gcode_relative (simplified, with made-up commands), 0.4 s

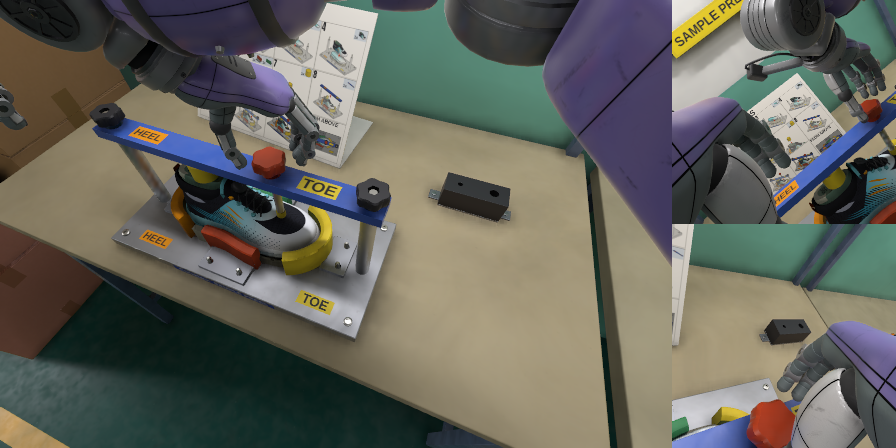R 460 85 232, 1 0 -100, 34 -94 1, 55, tips 15 12 124, 21 82 126, 4 82 125, -12 82 121. L 370 310 317, 28 -19 -94, -77 54 -34, 55, tips 15 -12 125, 21 -82 126, 4 -82 125, -13 -82 122. Base. Head 0 54. Camera 163 0 492, 58 0 -81, 0 -100 0

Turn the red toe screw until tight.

T1 G91 G1 X-6.6 Y-29.8 Z43.1 A-2.1 B-0.9 C8.2 S55.3
T2 G91 G1 X0.0 Y0.0 Z0.0 A0.0 B0.0 C0.0 S54.6
